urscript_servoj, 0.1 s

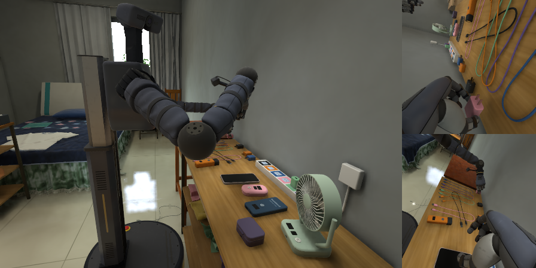R joints 51 56 -32 116 101 -87 -17, 428 -196 251, -11 5 -99, 32 95 1, 27, tips 15 17 124, 15 77 125, 7 43 74, -10 40 66, -21 39 59. L joints 41 50 -41 75 102 -59 -108, 622 301 62, 56 -8 -82, 11 99 -2, 16, tips 15 -25 124, 16 -68 125, 7 -44 68, -10 -40 60, -21 -39 54. Torso joints 677. Base. Camera 139 -950 442, 21 94 -28, 98 -21 3
servoj([0.8975, 0.9821, -0.5632, 2.0292, 1.7569, -1.5154, -0.3034]) # right
rq_move(182) # right
set_thumb([0.015, 0.017, 0.124]) # right
set_index([0.015, 0.077, 0.125]) # right
set_middle([0.007, 0.043, 0.074]) # right
set_ring([-0.010, 0.040, 0.066]) # right
set_little([-0.021, 0.039, 0.059]) # right
servoj([0.7234, 0.8707, -0.7175, 1.3115, 1.7755, -1.0218, -1.8828]) # left
rq_move(213) # left
set_thumb([0.015, -0.025, 0.124]) # left
set_index([0.016, -0.068, 0.125]) # left
set_middle([0.007, -0.044, 0.068]) # left
set_ring([-0.010, -0.040, 0.060]) # left
set_little([-0.021, -0.039, 0.054]) # left
set_torso([0.677])
set_base([0.000, 0.000, 0.0000])

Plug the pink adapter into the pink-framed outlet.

servoj([0.9474, 0.8278, -0.6531, 1.9434, 1.6810, -1.5104, -0.2182]) # right
set_middle([0.006, 0.043, 0.074]) # right
set_little([-0.021, 0.039, 0.060]) # right
servoj([0.6173, 0.9092, -0.6763, 1.5160, 1.7927, -0.9264, -1.8989]) # left
rq_move(252) # left
set_thumb([0.017, -0.048, 0.117]) # left
set_index([0.018, -0.046, 0.118]) # left
set_middle([0.007, -0.044, 0.066]) # left
set_ring([-0.010, -0.040, 0.059]) # left
set_little([-0.021, -0.040, 0.053]) # left
set_base([0.000, 0.000, 0.0001])
